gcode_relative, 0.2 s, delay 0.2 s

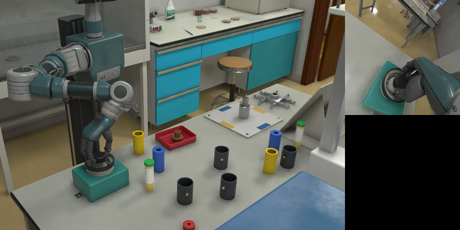R 497 -366 971, 0 -1 -100, -20 -98 0, 32, tips 15 23 124, 22 69 125, 4 69 125, -13 63 122, -28 65 109. Base. Camera 1349 -1008 1656, -57 68 -45, 76 65 1

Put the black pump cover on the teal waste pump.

G91 G1 X0.0 Y-0.5 Z-0.2 A0.0 B0.1 C-22.9 S16.6
